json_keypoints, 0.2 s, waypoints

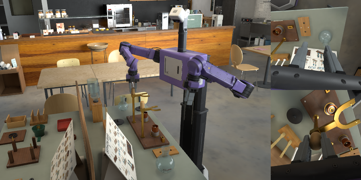R 397 -120 289, 0 0 -100, -83 56 0, 27. L 362 418 389, 13 -7 -99, 48 88 0, 40. Base. Camera 1216 1296 917, -48 -80 -36, -86 52 -2
{"right": {"points": [397.1, -119.7, 409.1, 416.4, -132.9, 289.1, 377.6, -107.1, 289.1]}, "left": {"points": [346.2, 426.1, 507.7, 376.3, 444.1, 389.1, 347.8, 391.7, 388.9]}, "base": [0.0, 0.0, 0.000]}

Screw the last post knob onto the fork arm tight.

{"right": {"points": [398.2, -118.8, 408.1, 405.5, -123.8, 288.0, 388.5, -112.5, 288.2]}, "left": {"points": [346.7, 427.0, 507.2, 376.8, 445.0, 388.6, 348.2, 392.6, 388.5]}}
